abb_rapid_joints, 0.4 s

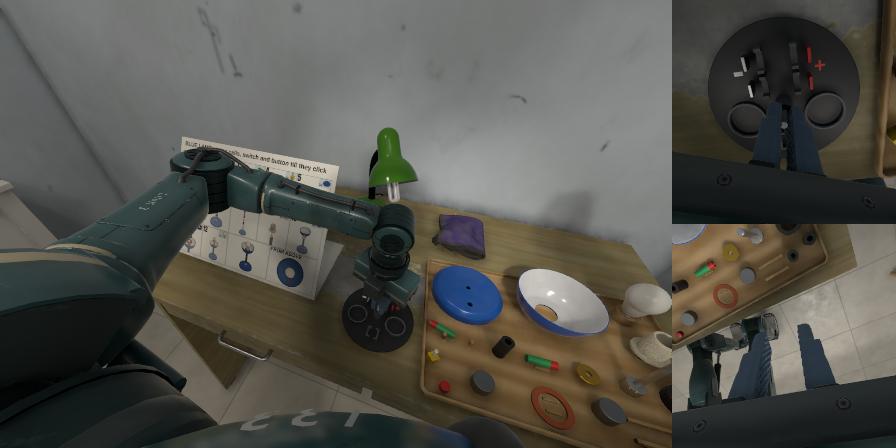R joints 117 73 -91 108 -74 110 -137, 380 -360 301, 1 0 -100, -8 -100 0, 26. L joints 81 33 -97 109 78 -81 63, 407 100 44, 1 0 -100, -24 -97 0, 7. Torso joints 322. Base. Head 28 40. Camera 104 40 510, 68 36 -64, 47 -88 0
T_ROB_R: MoveAbsJ [117.3,72.7,-91.2,108.5,-74.1,110.3,-136.9], vmax, fine, tool0;
T_ROB_R: g_MoveTo 25.7;
T_ROB_L: MoveAbsJ [81.1,33.4,-97.2,108.5,78.4,-80.8,62.8], vmax, fine, tool0;
T_ROB_L: g_MoveTo 6.8;
Set_torso [322.1];
Set_base [0.0,0.0,0.0];
Set_head [28.1,40.1];

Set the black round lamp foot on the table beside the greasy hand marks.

T_ROB_R: MoveAbsJ [117.3,72.7,-91.2,108.4,-74.0,110.4,-136.9], vmax, fine, tool0;
T_ROB_L: MoveAbsJ [81.0,33.6,-97.2,108.9,78.2,-80.8,63.6], vmax, fine, tool0;
T_ROB_L: g_MoveTo 20.0;
